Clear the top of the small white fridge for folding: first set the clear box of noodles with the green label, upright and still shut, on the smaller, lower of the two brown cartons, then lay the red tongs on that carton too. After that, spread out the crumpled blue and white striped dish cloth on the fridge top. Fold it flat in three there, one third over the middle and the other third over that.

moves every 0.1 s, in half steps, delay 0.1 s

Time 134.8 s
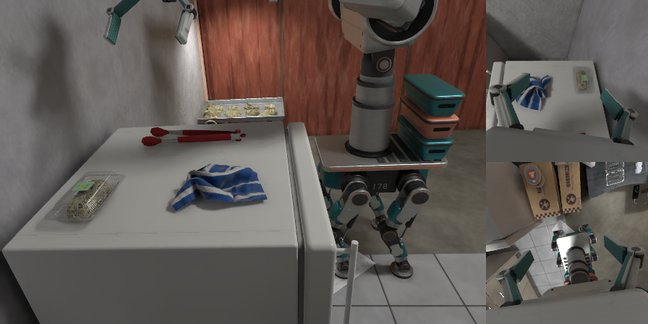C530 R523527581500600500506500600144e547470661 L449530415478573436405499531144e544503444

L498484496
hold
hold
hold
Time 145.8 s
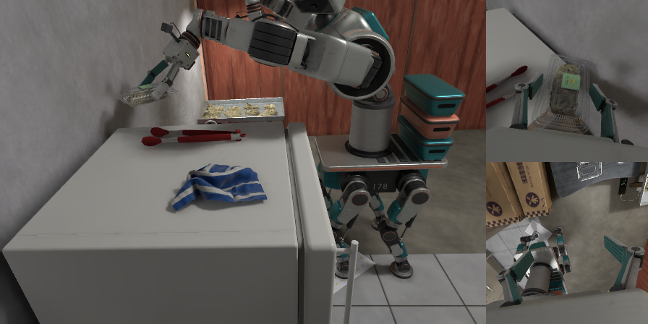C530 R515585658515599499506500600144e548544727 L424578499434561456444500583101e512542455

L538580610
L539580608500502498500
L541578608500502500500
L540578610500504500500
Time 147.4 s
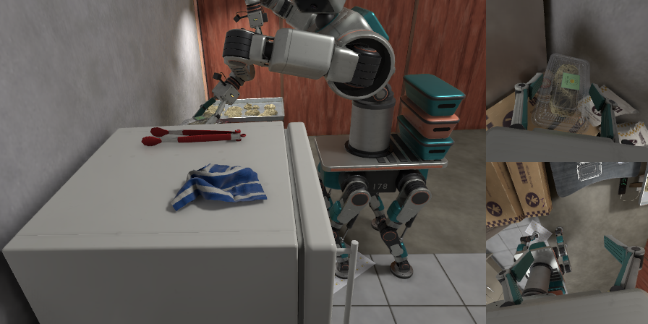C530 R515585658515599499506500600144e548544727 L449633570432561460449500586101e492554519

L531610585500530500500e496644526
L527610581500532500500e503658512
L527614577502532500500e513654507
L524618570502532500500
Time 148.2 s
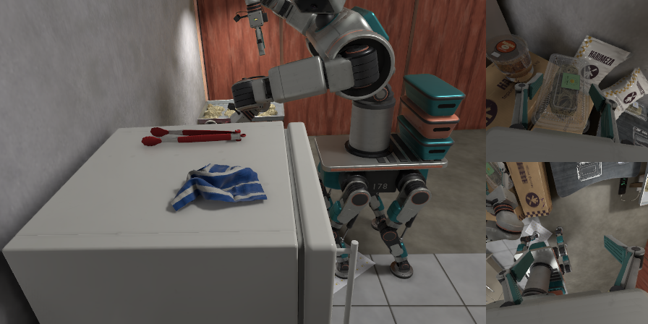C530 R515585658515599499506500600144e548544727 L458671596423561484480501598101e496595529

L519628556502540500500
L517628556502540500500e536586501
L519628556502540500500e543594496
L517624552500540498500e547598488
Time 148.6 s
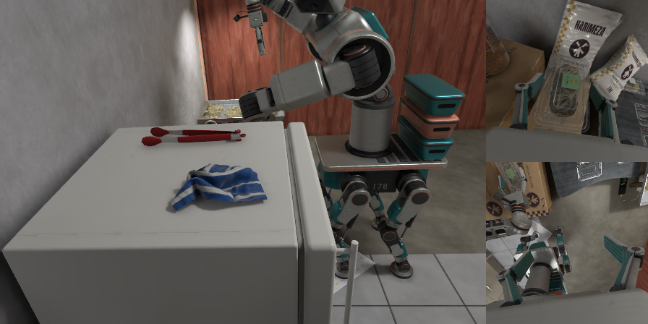C530 R515585658515599499506500600144e548544727 L461692605421561500501500600101e501607533

L514608543500538500500e545584486
L507592535500532500500e541568490
L498588528502522500500e546564500
L488590523e557566517
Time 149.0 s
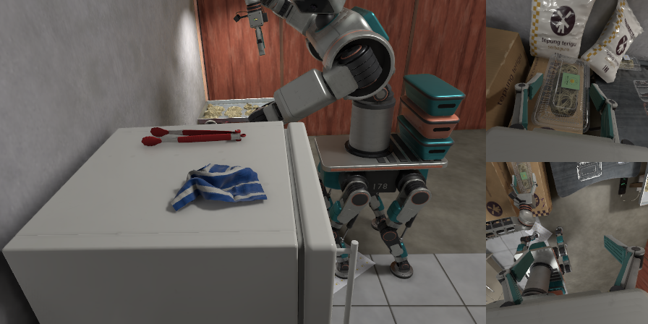C530 R515585658515599499506500600144e548545727 L463710613423562515520501598101e509622532

L482588517e562560528
L479578508e557546533
L482562502e547532530
L486548501e538524525
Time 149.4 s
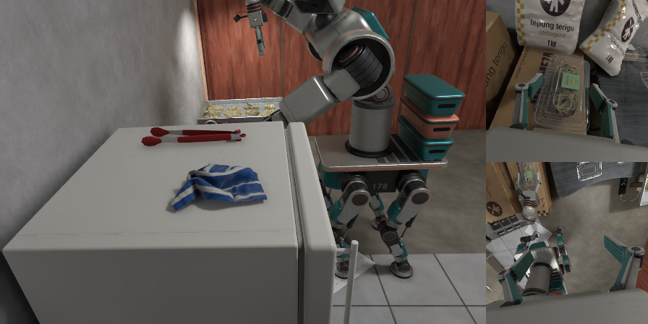C530 R515585658515599499506500600144e548545727 L461724616423562518523500597101e519632537

L492540499e534522519
L496532500e531520517
L498522498
hold
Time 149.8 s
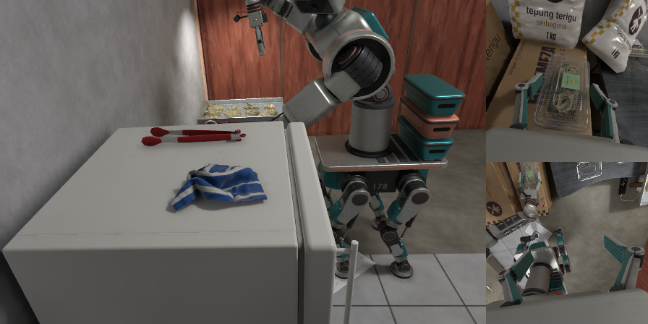C530 R515585658516599499506500600144e548545727 L459730616423561519524500597102e525636541

hold
hold
hold
hold
L500508496
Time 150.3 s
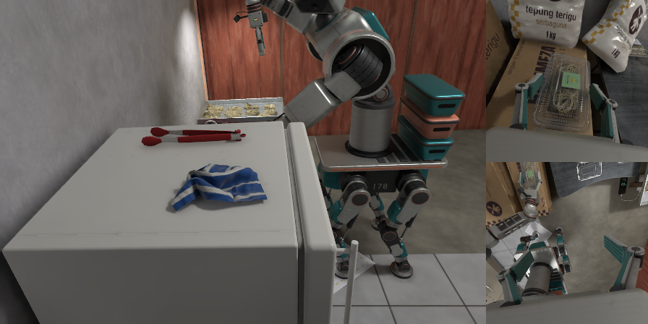C530 R515585658516599499506500600144e548545727 L459731616423561519524500597101e526637542

L500510496
L500510496
hold
hold
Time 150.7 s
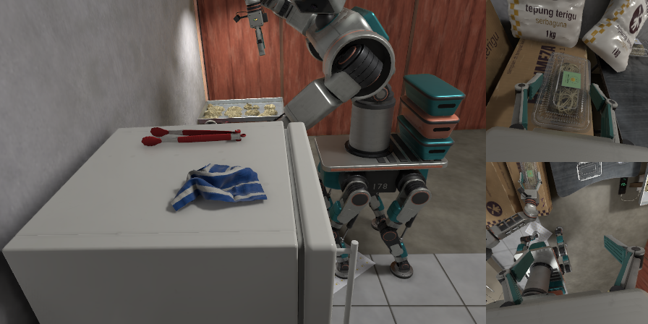C530 R515585658516599499506500600144e548545727 L459732616423561519524500597102e527637542

hold
L500508496
L500512496
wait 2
L500508496498500498500
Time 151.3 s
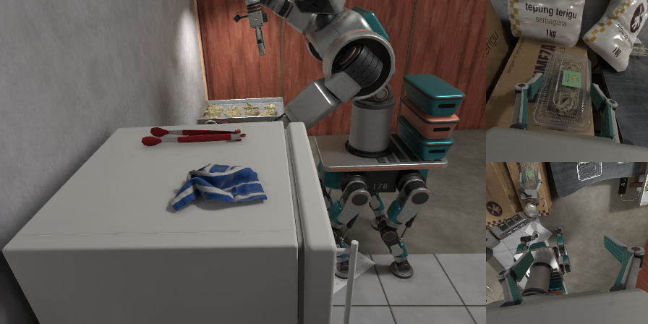C530 R515585658516599499506500600144e548545727 L459732616423561519524500597102e528637543

hold
hold
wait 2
L500506498e509510493
Le517518489
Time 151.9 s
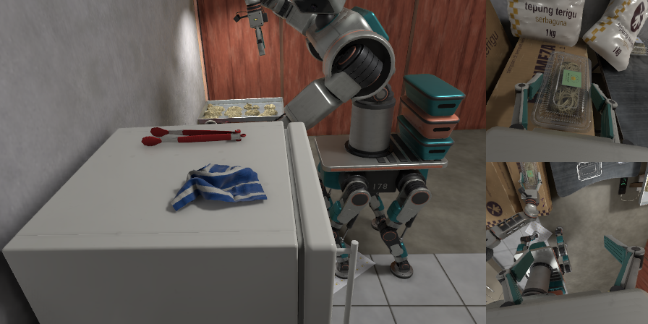C530 R515585658515599499506500600144e548545727 L459732616423561519524500597101e528637543

Le521524488
Le523522488
Le523522490
Le525520490
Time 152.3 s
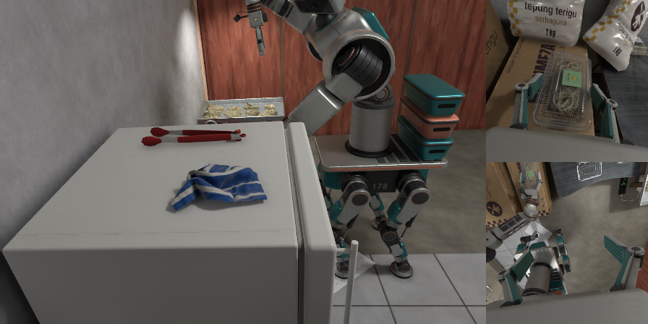C530 R515585658515599499506500600144e548545727 L459733616423561519524500597101e531640541

L500506496
L500508496
L500510496
hold
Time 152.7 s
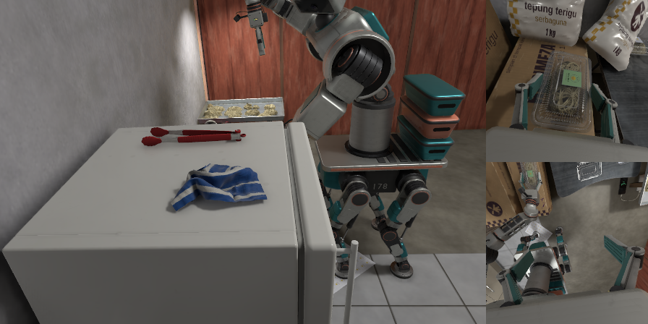C530 R515585658515599499506500600144e548545727 L459733616423561519524500597101e534643540

hold
hold
L500510496
L500512496
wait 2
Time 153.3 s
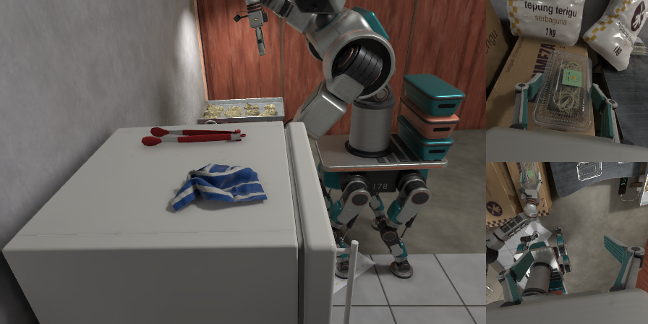C530 R516585658515599499506500600144e548545727 L459733616423561519524500597101e534643541

hold
hold
L500512496498500498511
hold
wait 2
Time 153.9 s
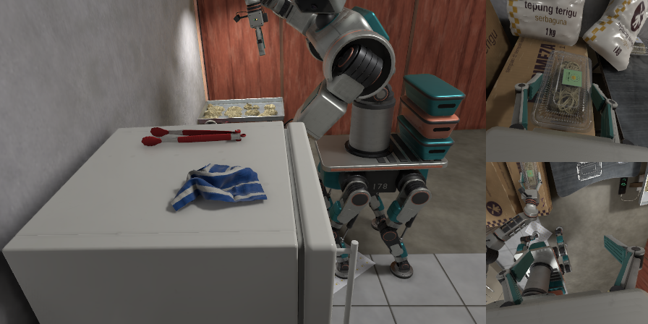C530 R516585658516599499506500600144e548545727 L459733616423560519524500597106e534643541

L500506496498500498509
L500496496
L502480500
L500464498500500498500
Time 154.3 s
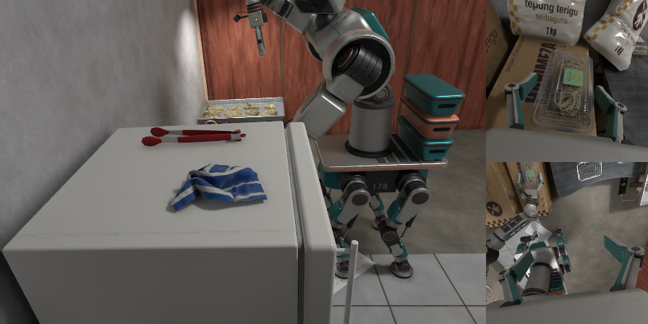C530 R515585658516599499506500600144e548545727 L459734616423561519524500597122e534643541

L498454498
L500468498
L500484500
L500496500
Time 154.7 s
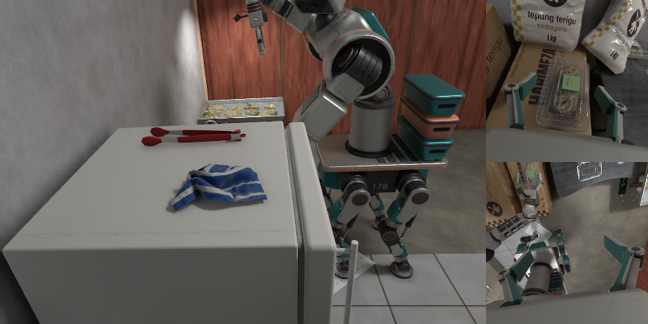C530 R515584658515599499506500600144e548544727 L459728616423561519524500597122e531643535

hold
hold
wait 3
L504504500
hold
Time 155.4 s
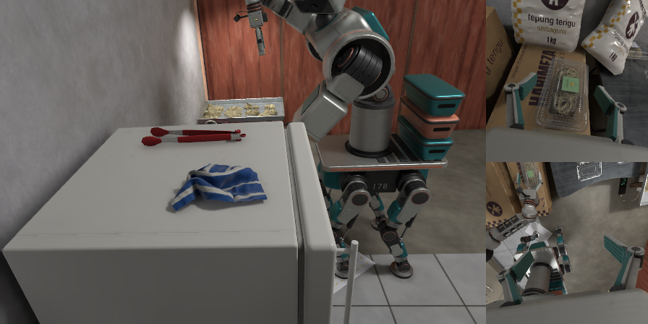C530 R515585658515599499506500600144e548544727 L459727616423561519524500597122e531643534

hold
hold
R500500500 L500498500
R502484500500500502500e506486499 L492480499500500502500e496480504
R504462500500500504500e514468495 L484456501500500504500e499454508
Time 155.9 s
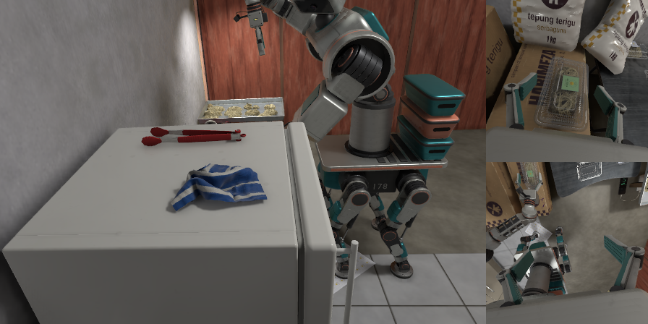C530 R515585658515599499506500600144e548544727 L460727616423561519524500597122e531644534

R504440498e521446492 L482432500e507432513
R504436498e523436490 L492428501500500502500e519422518
R500446500e523436488 L506446499e530422523
R496464502500500496500e519444488 L508464499e537426533
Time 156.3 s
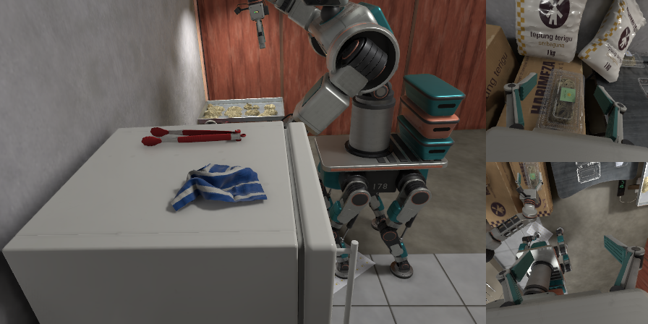C530 R516576658513599499506500600144e551537726 L457717616422559519524501597122e531634536

R494486501500500496500e511464491 L508478499e530448529
R496502500500500496500 L504490500e517472518
hold
L498502500
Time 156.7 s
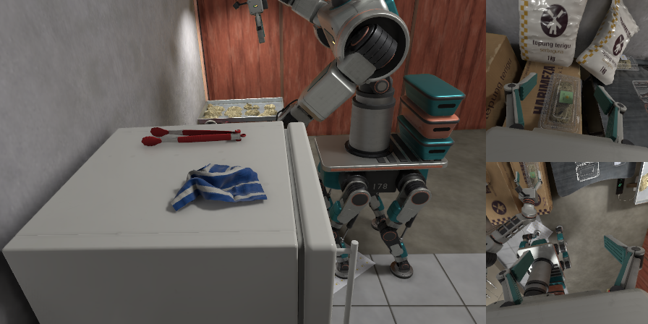C530 R516572658515599499506500600144e553530724 L458712616422560519524501597122e537625540

R500496500
R502494500
hold
L498492502500500498500
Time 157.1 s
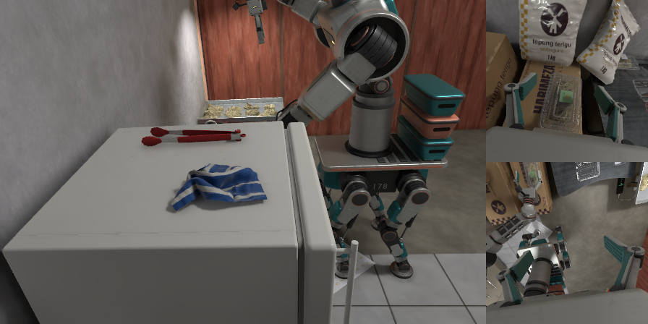C530 R515572658516599499506500600144e553530724 L458712616422560519524501597122e536625540

L493466509500500496500
L486434517499500494500
L482404524499500492500
L477382528497498490500
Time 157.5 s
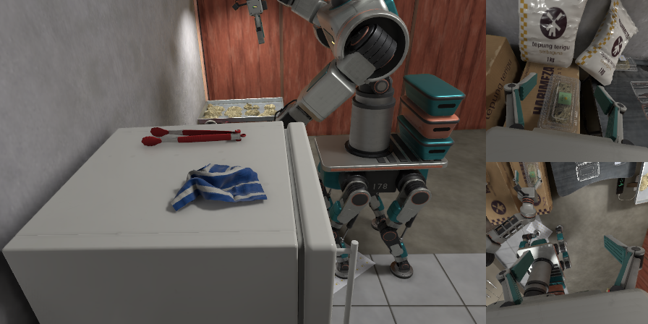C530 R515572658516599499506500600144e553530724 L457708617423561519524500597122e534624538

L475368532497498488500
L475364534497498488500
L475364534497500488500e457448506
L475364530497500488500e459446510
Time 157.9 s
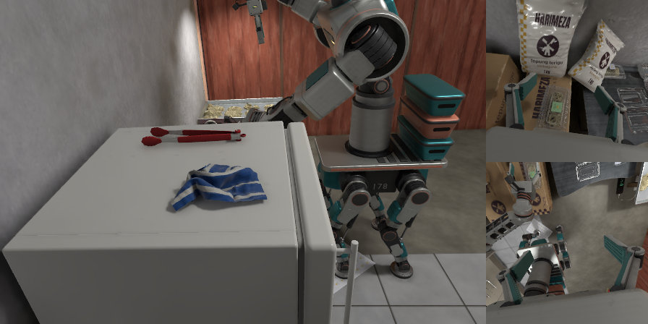C530 R515572658516599499506500600144e553530724 L453687622427566517523500597122e526618535

L476362524497498488500e461444513
L476362516497498488500e463446511
L475362506497498488500
L476362494497498488500
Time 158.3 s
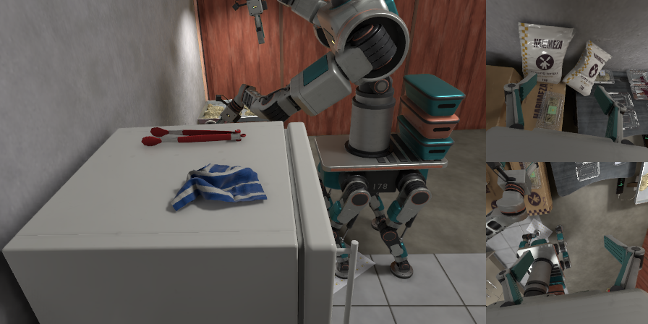C530 R515572658516599499506500600144e553530724 L449665626432572516522500597122e520609536

L480362482497498488500
L481364470497498488500
L480366458497498488500
L481370448497498486500
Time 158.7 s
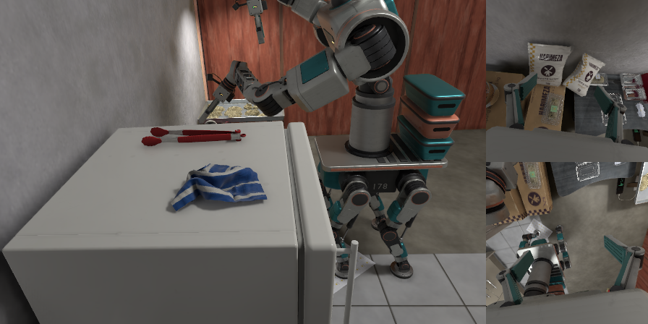C530 R515572658516599499506500600144e553530724 L446645625437576514522500598122e514601536

L483372440497498486500
L486378432497498486500
L487380425497498488500
L487384421497498488500e471446467
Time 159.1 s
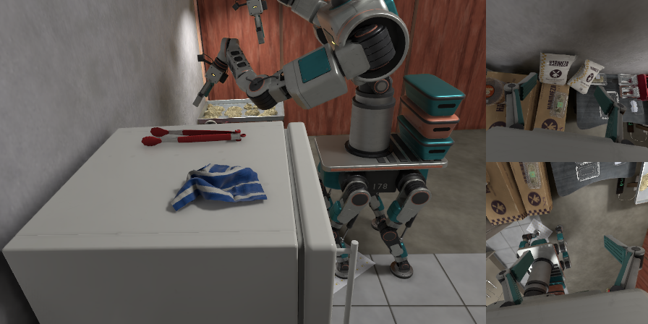C530 R515572658516599499506500600144e553530724 L443620615443581513521499598122e509594532

L487386417495498488500
L487386417495496488500
L488386415495496488500
L488390413497496488500
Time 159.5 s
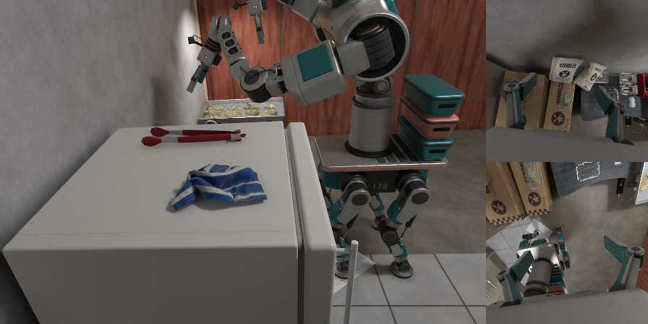C530 R515572658516599499506500600144e553530724 L441601601449585511520499598122e504585526

L490394407497498488500e473420447
L493402397497498488500e473408423
L498412387497498488500e477396398
L503426380497498488500e486402384
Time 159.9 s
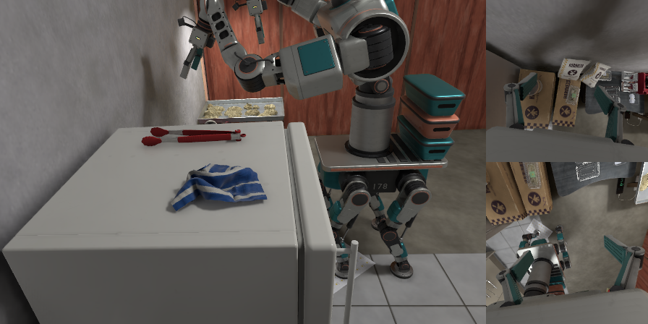C530 R515572658516599499506500600144e553530724 L439583586455589509519500598122e500573518

L507440372497498490500e495414373
L510456366499498492492e506436370
L514474361499496492500e516462371
L517486359
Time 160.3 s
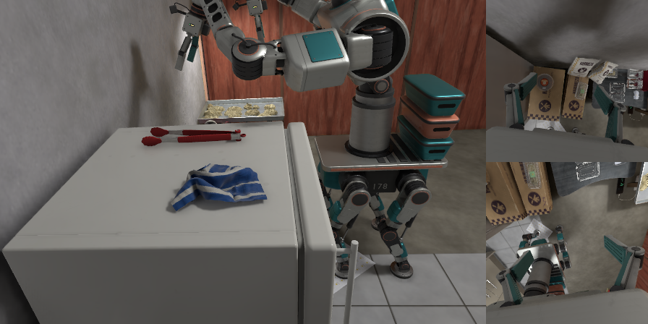C530 R515572658516599499506500600144e553530724 L440572566459591507518500598122e498558497

L521496359
L523504359498498496494
L521510359499498494500
L523508359
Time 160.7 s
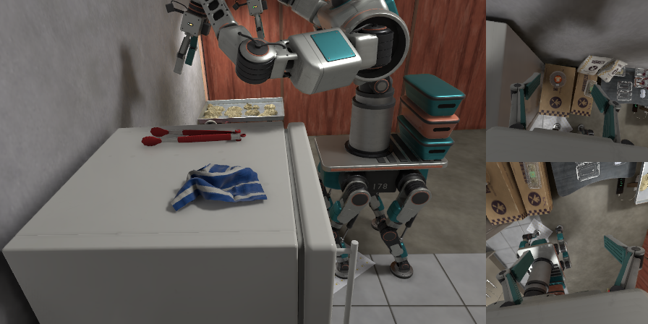C530 R515572658516599499506500600144e553530724 L443570542461592507516500599108e503557476

L523506359500498496500e551516396
L523508357498498496493e557514399
L521510357e565506399
L521508357498498496500
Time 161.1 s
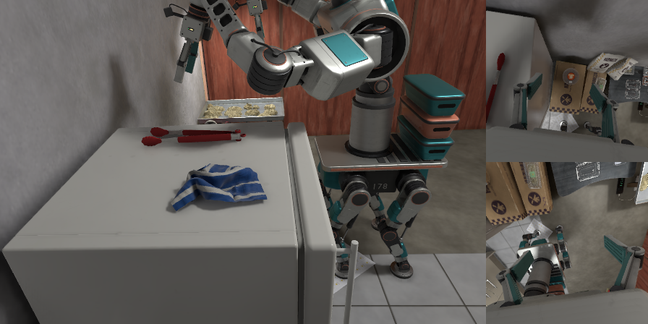C530 R515572658516599499506500600144e553530724 L447572519463592507516499599101e512559458

L523506359
L525508360498496496494
L523510359
L523508359
